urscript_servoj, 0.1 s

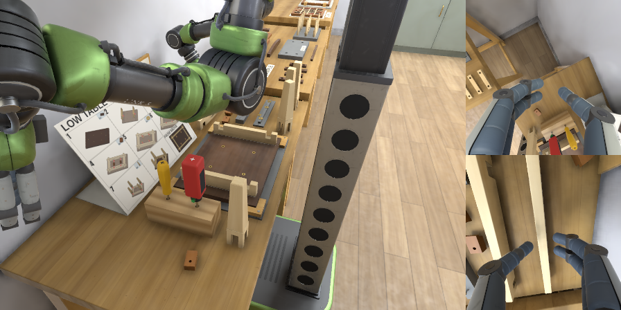R joints 7 16 56 -4 -107 -6, 481 -274 838, 8 0 -100, 100 -1 8, 31, tips 0 -25 146, 12 23 146, -12 23 146. L joints 73 10 110 48 -110 91, 297 626 1116, 16 20 -97, 85 -53 3, 24, tips 0 32 145, 12 -8 146, -12 -8 146. Torso joints 816. Base. Camera -54 781 1413, 26 -75 -61, -94 -33 0
servoj([0.1183, 0.2868, 0.9693, -0.0685, -1.8721, -0.1120]) # right
rq_move(192) # right
set_thumb([0.000, -0.025, 0.146]) # right
set_index([0.012, 0.023, 0.146]) # right
set_middle([-0.012, 0.023, 0.146]) # right
servoj([1.2771, 0.1660, 1.9218, 0.8307, -1.9263, 1.5830]) # left
rq_move(207) # left
set_thumb([0.000, 0.032, 0.145]) # left
set_index([0.012, -0.008, 0.146]) # left
set_middle([-0.012, -0.008, 0.146]) # left
set_torso([0.816])
set_base([0.000, 0.000, 0.0000])

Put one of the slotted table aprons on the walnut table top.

servoj([0.1209, 0.3345, 0.8178, -0.0742, -1.7687, -0.1149]) # right
rq_move(193) # right
set_thumb([0.000, -0.024, 0.145]) # right
set_middle([-0.012, 0.023, 0.147]) # right
rq_move(208) # left
set_index([0.012, -0.009, 0.147]) # left
set_middle([-0.012, -0.009, 0.147]) # left
